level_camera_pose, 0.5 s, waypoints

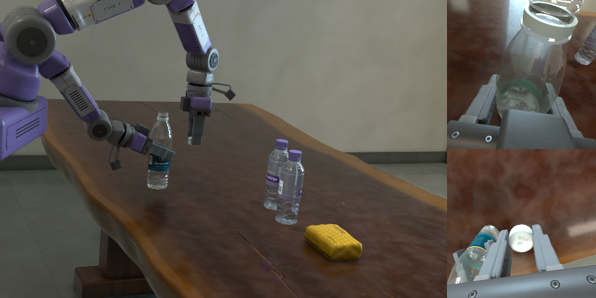R -32 465 1931, 0 100 0, 31 0 -95, 32. L -116 535 2019, 83 37 43, 46 0 -89, 61. Camera 641, 3 24 97, 99 -10 0
R492616733500600500531500405032 L471634755583537543546500411061

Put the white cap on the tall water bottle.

R477595745500600500559500419027 L471634755582537542546500411059
